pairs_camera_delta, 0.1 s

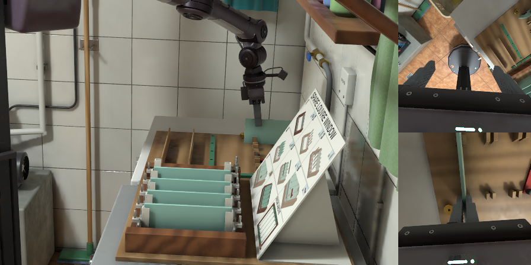R 183 -33 1964, 11 94 31, -4 32 -95, 4. L -150 -468 1975, -4 95 32, 68 26 -69, 110. Base. Camera 669, 4 -95 -32

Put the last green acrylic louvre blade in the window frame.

R: position x=+0 y=-4 z=-1 rotation rx=+0.1 ry=+0.0 rz=+0.0 grip=-4 | L: position x=+0 y=+0 z=+0 rotation rx=+0.0 ry=+0.0 rz=+0.0 | base forward=+0 left=+0 turn_left=+0.0
